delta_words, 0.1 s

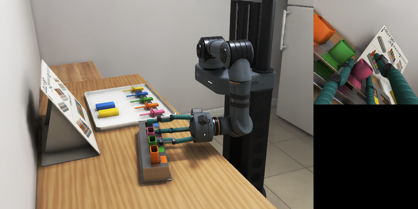R -37 483 969, -100 1 -8, -1 -100 -1, 58. Base. Camera 568, -2 37 93, 100 4 0

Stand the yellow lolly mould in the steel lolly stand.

R right 12 up 5 B500500500
